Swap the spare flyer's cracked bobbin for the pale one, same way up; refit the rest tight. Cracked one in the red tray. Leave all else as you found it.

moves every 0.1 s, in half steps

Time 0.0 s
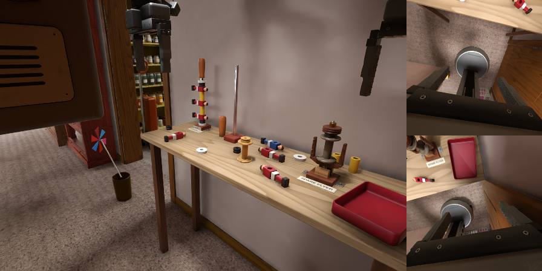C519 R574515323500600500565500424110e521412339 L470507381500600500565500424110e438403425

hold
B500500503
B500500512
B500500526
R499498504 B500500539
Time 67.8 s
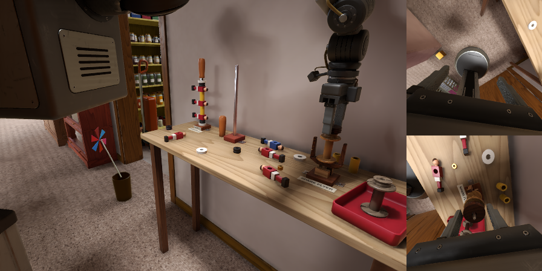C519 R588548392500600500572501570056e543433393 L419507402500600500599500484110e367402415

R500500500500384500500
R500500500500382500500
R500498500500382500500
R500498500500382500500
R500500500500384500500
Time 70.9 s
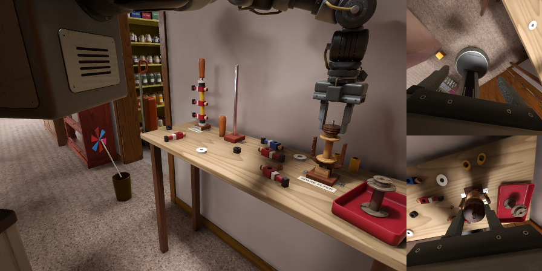C519 R588548392500600501567501425044e535456408 L419507402500600500599500484110e367402415

R500500500500530500493
R500500500500558500500
R500500500500588500504
R500500500500606500500e506470489
R500500500500616500500
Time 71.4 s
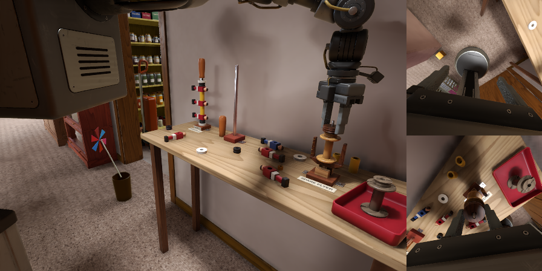C519 R588548392501600500507500400044e535453407 L419507402500600500599500484110e367402415

R500500500500616500500
R500500500500616500500
R500500500500618500500e510468482
R500500500500618500500
R500500500502616501500
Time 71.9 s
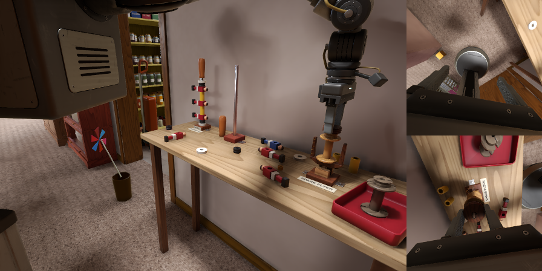C519 R588548392501600500419500441044e537445404 L419507402500600500599500484110e367402415

R500500500502616501500
R500500500500616500500e512470479
R500500500500618500500
R500500500502618501500
R500500500502616501500
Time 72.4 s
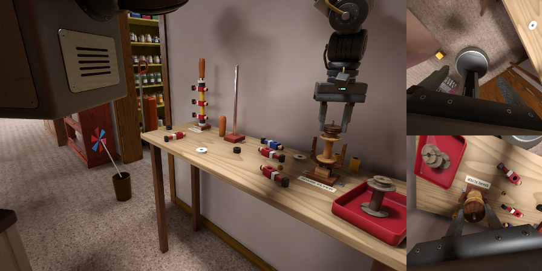C519 R588548392500600499407501538044e540438399 L419507402500600500599500484110e367402415

R500500500500616500500
R500500500500618500500e517472470
R500500500500616500500
R500500500500616500500
R500500500501618498500
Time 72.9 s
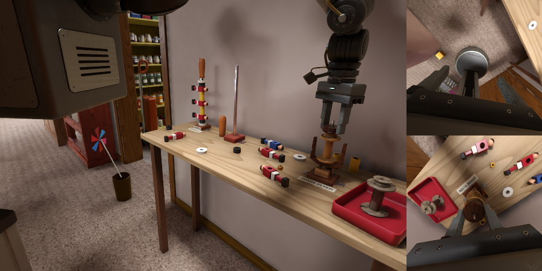C519 R588548392500600499484501599044e544432392 L419507402500600500599500484110e367402415

R500500500501616498500
R500500500500616500500e511488481
R500500500500616500500e505496491
R500500500500616500500e501498496
R500500500500616500500e498498499
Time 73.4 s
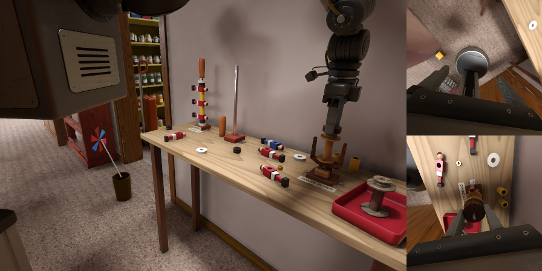C519 R588548392499600500575501566044e546430388 L419507402500600500599500484110e367402415

R500500500500616500500e501498496
R500500500500618500500e500500500
R500500500500616500500
R500500500500616500500
R500500500500606500500
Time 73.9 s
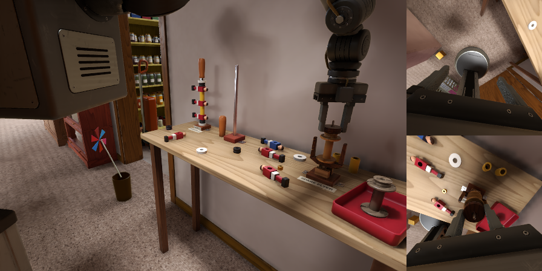C519 R588548392500600501596500472044e548429385 L419507402500600500599500484110e367402415

R500500500500568500500
R500500500500528500500
hold
hold
R500500500500500500512
hold
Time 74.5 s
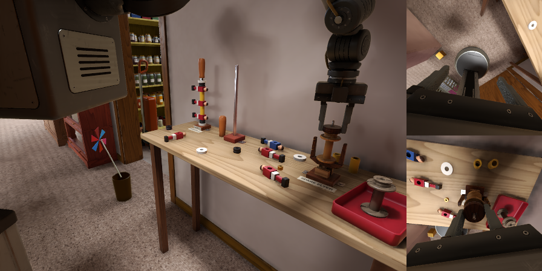C519 R588548392500600501588500453044e549428383 L419507402500600500599500484110e367402415

hold
hold
hold
R500498500500482500500
R500498500500456500500
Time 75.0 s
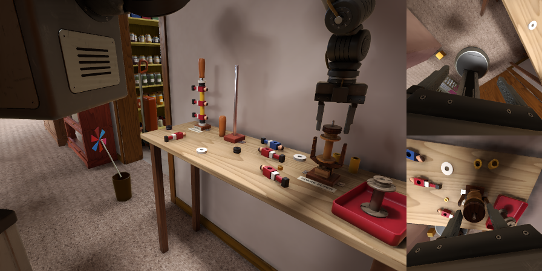C519 R588548392500600501590501456056e549428383 L419507402500600500599500484110e367402415

R500500500500426500500
R498500499500402500500
R500500500500388500500
R500500500500384500500
R500500500500382500500
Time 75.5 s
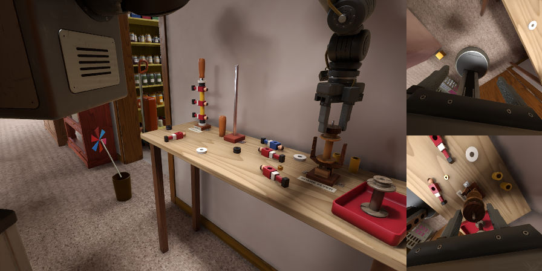C519 R588548392499600500593501537056e545432390 L419507402500600500599500484110e367402415

R498500499500384500500
R498500499500384500500e484520526
R500500500500384500500
R500498500500382500500
R500498500500384500500
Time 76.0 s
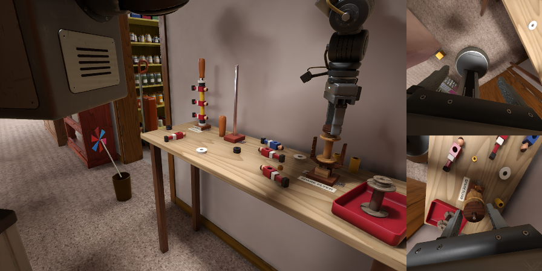C519 R588548392499600499518501598056e541437398 L419507402500600500599500484110e367402415

R500500500500384500500
R500500500500384500500e489524519
R501500498502384501500
R500500500502384501500
R500500500500382500500
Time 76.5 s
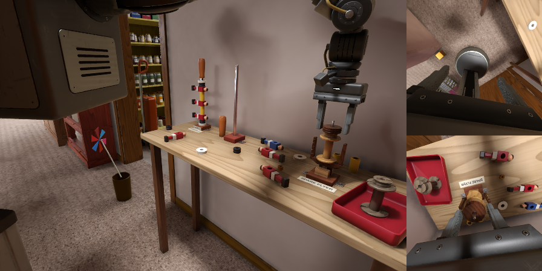C519 R588548391500600500426500567056e538444403 L419507402500600500599500484110e367402415

R500500500500384500500
R500500500500384500500
R500500500500382500500e493526513
R498500499500384500500
R498500499500384500500
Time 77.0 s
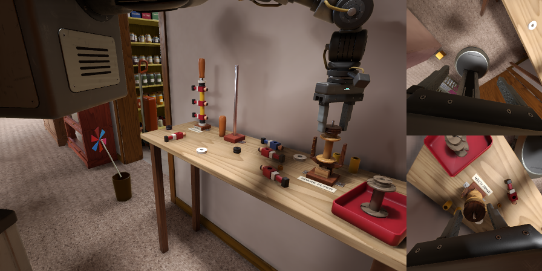C519 R588548392500600500404500473056e535452407 L419507402500600500599500484110e367402415

R501500498500384500500
R500500500500384500500e503506499
R500500500500384500500
R498498499500384500500e504490495
R498498499500384500500
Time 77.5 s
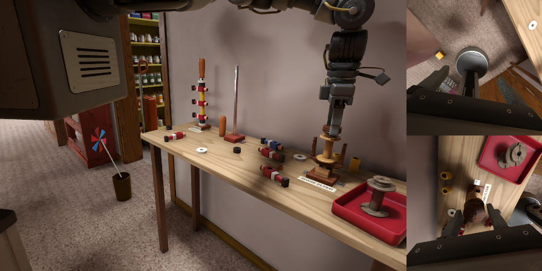C519 R588548391501600500472500404056e534455408 L419507402500600500599500484110e367402415

R500498500500382500500e503496497
R500500500500382500500e503502499
R500500500500384500500
R500500500500412500500
R500500500500456500500
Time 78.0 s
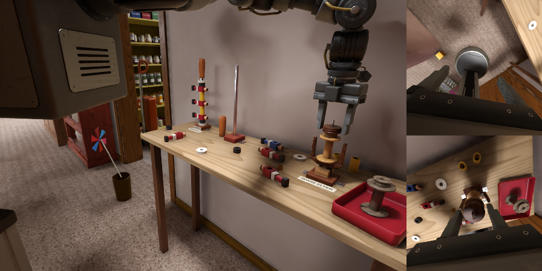C519 R588548391500600501558501419056e535457408 L419507402500600500599500484110e367402415

hold
hold
R498500499500500500482
hold
hold
hold
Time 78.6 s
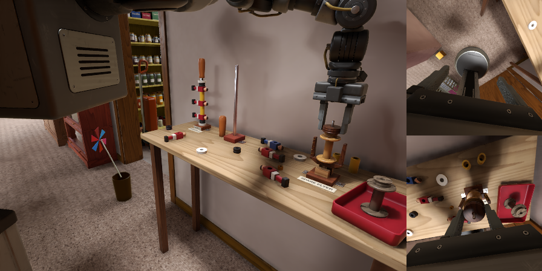C519 R588548391500600501567501426046e534457409 L419507402500600500599500484110e367402415

hold
R500498500500518500500
R500500500500544500492e501484496
R500500500500574500500
R500500500500596500500
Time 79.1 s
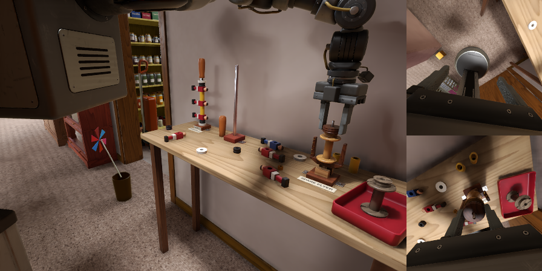C519 R588548392500600501544501410045e535455408 L419507402500600500599500484110e367402415

R500500500500608500500
R500500500500614500500e507468487
R500500500500614500500
R500500500500616500500
R500500500500616500500
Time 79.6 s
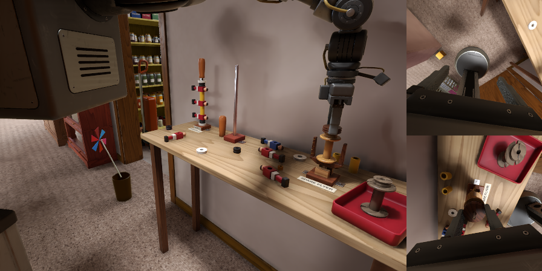C519 R588548392501600500451501413045e536448405 L419507402500600500599500484110e367402415

R500500500500616500500e511466481
R500500500500612500500
R501500498502614501500
R501500498502614501500
R501500498500614500500
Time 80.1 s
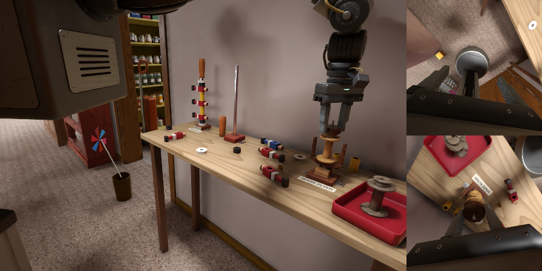C519 R588548392501600500400501493045e538441401 L419507402500600500599500484110e367402415

R500500500500616500500e515472476
R500500500502614501500
R500500500502614501500
R500500500500612500500
R500500500500614500500
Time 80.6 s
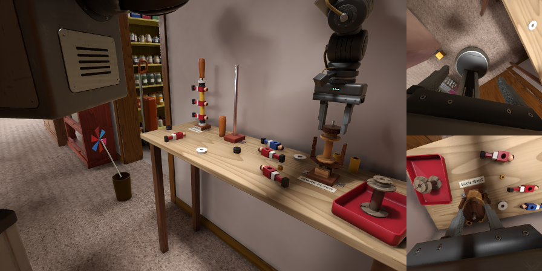C519 R588548392500600499440501580045e542435395 L419507402500600500599500484110e367402415

R500500500500614500500e518476468
R500500500500614500500
R500500500500614500500
R498500499501612498500e508488484
R500500500501614498500e505494491
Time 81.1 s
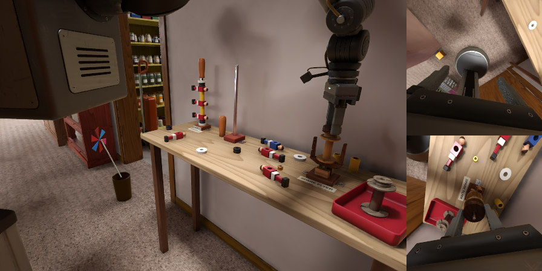C519 R588549391500600499535501594045e546430388 L419507402500600500599500484110e367402415

R500500500500614500500e501500498
R500500500500616500500e499502502
R500500500500614500500e500500500
R500500500500614500500e499500502
R500500500500608500500
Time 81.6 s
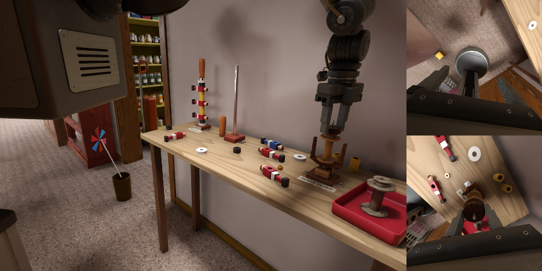C519 R588549391499600500597501523045e546430388 L419507402500600500599500484110e367402415

R500500500500600500500
R500500500500586500500
R500500500500572500500
R500500500500550500500
hold
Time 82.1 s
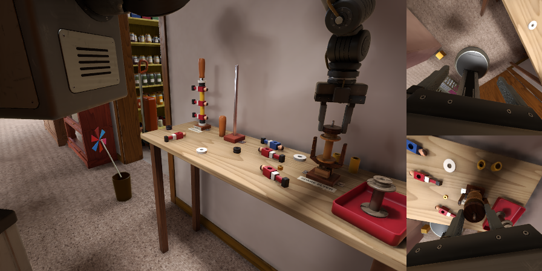C519 R588549392500600501592501460046e548428384 L419507402500600500599500484110e367402415

hold
R498500499500512500500
hold
R499500497500510500511
hold
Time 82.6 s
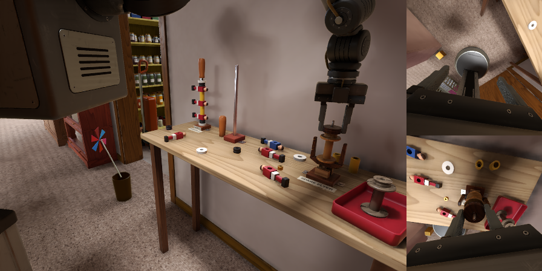C519 R588549392500600501590500456049e549428384 L419507402500600500599500484110e367402415

hold
R499498502
R499494502
R500472500
R498448499500496500500
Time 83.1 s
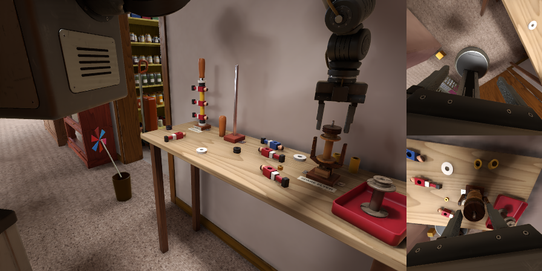C519 R588547391500600501588500453056e548427383 L419507402500600500599500484110e367402415

R490426505500476500500
R475424510500452500500
R452450523498426499500
R434488532498410499500
R432530536498404499500
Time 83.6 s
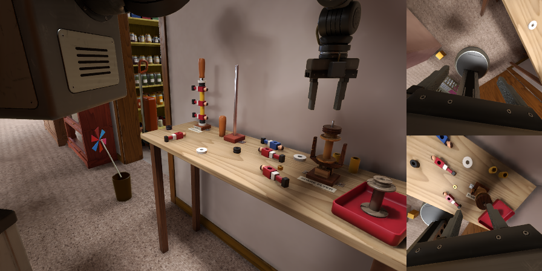C519 R580534395500600500600500498056e536417388 L419507402500600500599500484110e367402415

R441556534500404500500e456550576
R450572529499404502500e461570580
R457578525499404502500e461588582
R462582523500404500500e467592569
R467584522500404500500e474590556
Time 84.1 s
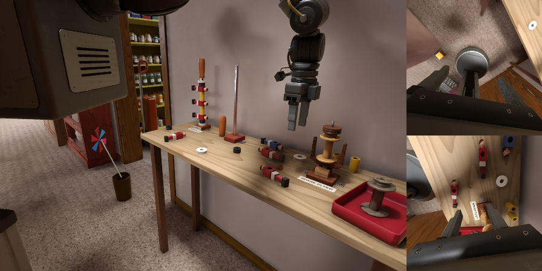C519 R567551403500600499568501573056e525434407 L419507402500600500599500484110e367402415

R470586519502404501500e471600553
R478586515502404501500e471606547
R483590511500404500500
R488584509500412500500
R492566504502434501500
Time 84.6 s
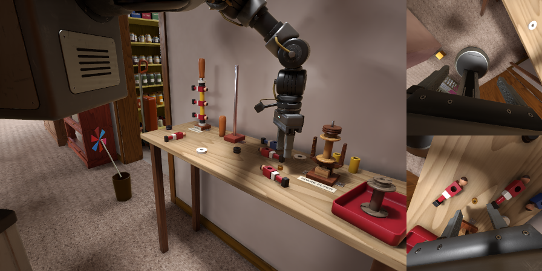C519 R562573406500600499492501600056e519460417 L419507402500600500599500484110e366402415

R496544501502458501500e493552508
R500522500e494532504
R500508500501494498500
hold
hold
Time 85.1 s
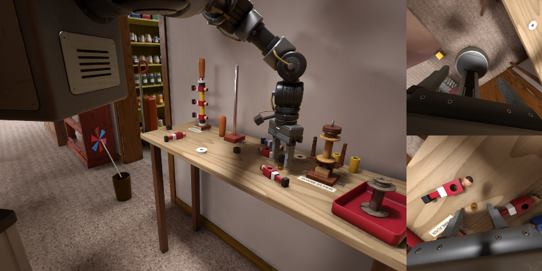C519 R561579407500600500473500596056e518467418 L419507402500600500599500484110e366403415

R500500500500500500478
R500512500e495522502
R499524502e492540506
R499530502e495540502
R501526503e500530500
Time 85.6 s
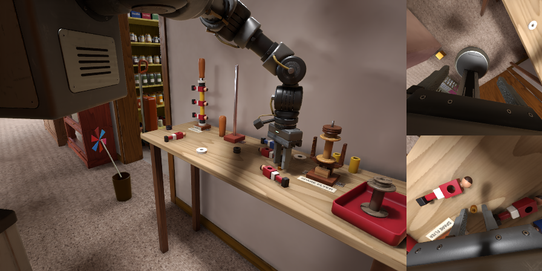C519 R561583407500600500473500596034e517473419 L419507402500600500599500484110e367402415

R500514500e503512499
Re503502499
hold
hold
hold
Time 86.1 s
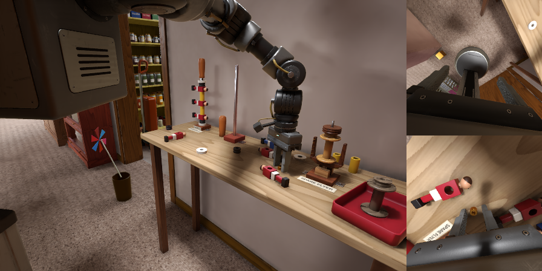C519 R562585407500600500473500596034e517474418 L419507402500600500599500484110e367402415

R500500500500500500466
hold
hold
hold
hold
hold
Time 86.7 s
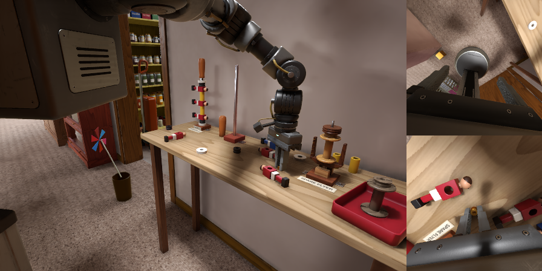C519 R562585407500600500473500596015e517474418 L419507402500600500599500484110e367402415

R500486500
R500462500
R503430499
R506404496
R516388491
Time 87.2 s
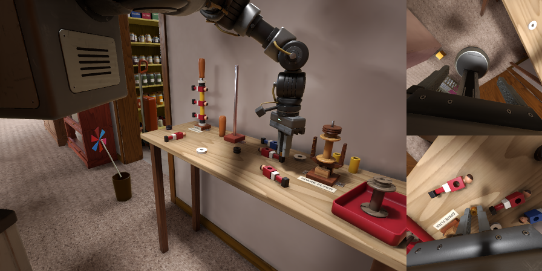C519 R562570407500600500473500596015e516465419 L419507402500600500599500484110e367402415

R527386484
R540390476
R551398469
R562404462
R570414459
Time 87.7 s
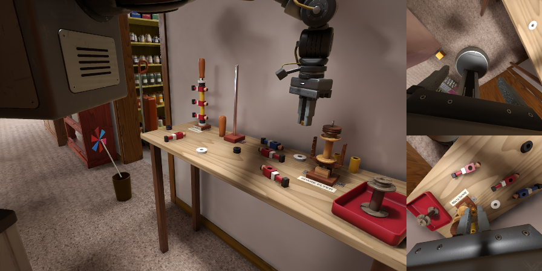C519 R573546401500600500473500596015e521445413 L419507402500600500599500484110e367402415

R573430456
R570452457
R556480467
R534508482
R515518493
